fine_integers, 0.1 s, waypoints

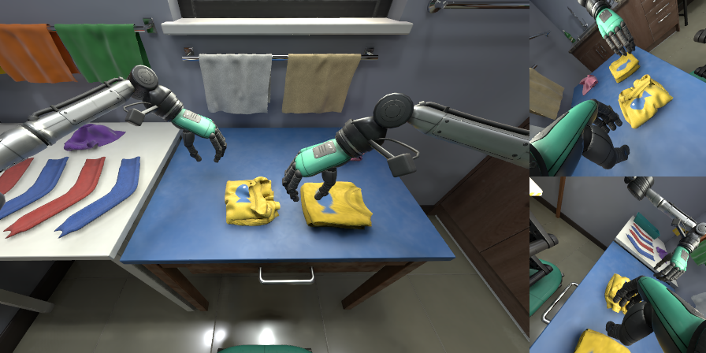R 453 -96 882, -1 0 -100, 3 100 0, 35, tips 15 22 124, 21 71 125, 4 72 125, -13 72 122, -28 74 109. L 600 162 871, -1 0 -100, -3 100 0, 35, tips 15 -22 124, 21 -72 125, 4 -72 125, -12 -72 122, -27 -74 110. Base. Head 0 33. Camera 183 0 1218, 70 0 -71, 0 -100 0
45290,-9609,88200,-477,-31343,-63,3497,1497,2169,12420,2108,7129,12530,442,7202,12531,-1269,7187,12195,-2787,7419,10886,59962,16211,87076,524,-31348,-73,3491,1481,-2173,12414,2083,-7151,12509,401,-7177,12516,-1229,-7229,12156,-2744,-7408,10959,0,0,0,-13,5769

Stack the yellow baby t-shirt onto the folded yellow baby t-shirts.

45316,-8635,88163,-486,-31244,-79,4059,1497,1769,12420,2108,7629,12530,442,7602,12531,-1269,7687,12196,-2787,7919,10886,59884,15911,86929,569,-31314,-184,4050,1481,-1773,12414,2083,-7651,12509,401,-7577,12517,-1229,-7629,12156,-2744,-7908,10959,-13,-62,3,-57,5768
